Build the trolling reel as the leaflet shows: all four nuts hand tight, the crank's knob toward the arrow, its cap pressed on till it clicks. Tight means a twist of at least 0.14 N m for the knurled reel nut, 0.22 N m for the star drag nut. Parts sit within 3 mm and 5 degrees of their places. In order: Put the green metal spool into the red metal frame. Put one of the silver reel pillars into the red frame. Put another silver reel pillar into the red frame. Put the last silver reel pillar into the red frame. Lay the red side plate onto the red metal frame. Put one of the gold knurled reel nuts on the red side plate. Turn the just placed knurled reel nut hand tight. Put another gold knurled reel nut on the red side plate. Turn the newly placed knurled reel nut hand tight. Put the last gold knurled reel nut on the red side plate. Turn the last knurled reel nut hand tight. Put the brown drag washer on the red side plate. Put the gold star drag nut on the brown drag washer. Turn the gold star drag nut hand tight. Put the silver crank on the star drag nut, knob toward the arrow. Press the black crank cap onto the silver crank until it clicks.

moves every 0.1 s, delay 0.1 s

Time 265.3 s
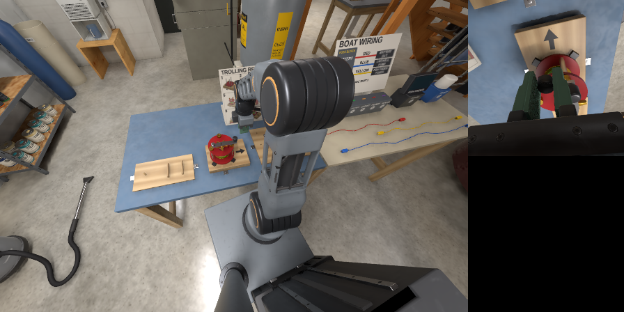C558 R501630364501600500517500401019e518535294 E478558

R453506474499499501500
R466511481
R480513489500499501500
R491509496
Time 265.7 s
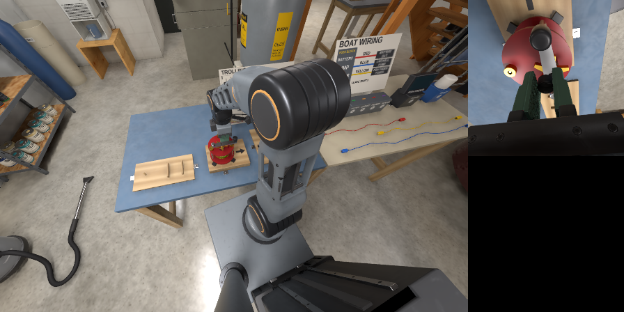C558 R484632355501600500519500402019e515535293 E478558

R497503499
hold
hold
R500502500
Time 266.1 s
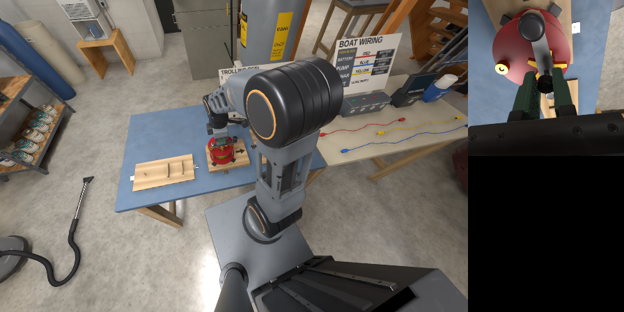C558 R483634354500600500519500402019e514535294 E478558

R500504499
R500506499
R500507500
R500508500
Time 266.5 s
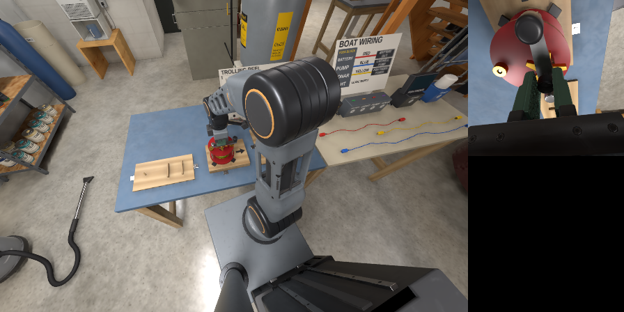C558 R483636354500600500519500402019e514536295 E478558

R500508500
R500507500
R500507500
hold
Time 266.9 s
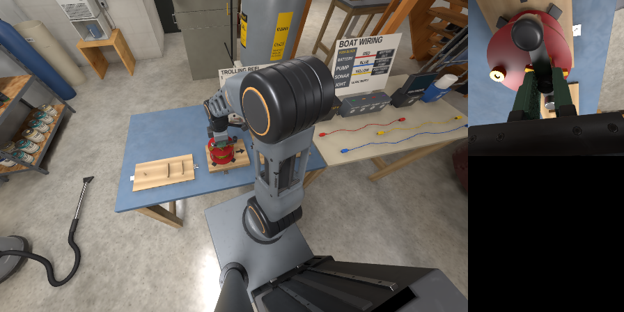C558 R483639354500600500519500402019e513536297 E478558

hold
R500503500
R500501500
R500499500
R500498500
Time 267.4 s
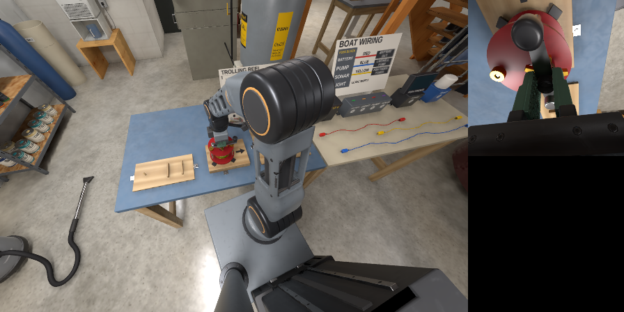C558 R483638354500600500519500402019e513536296 E478558

hold
hold
R500498500500500500516
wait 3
R500499500
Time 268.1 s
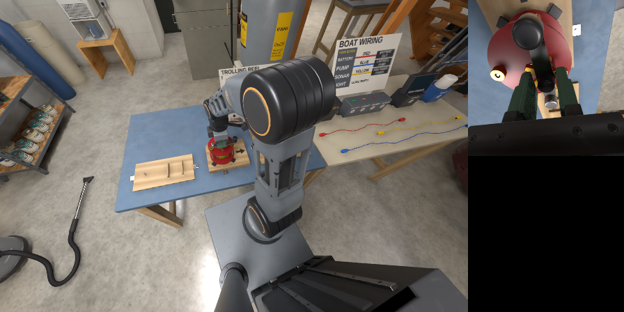C558 R483638354500600500519500402035e513536296 E478558

hold
R500495500
R500487500
R501478498500500500525
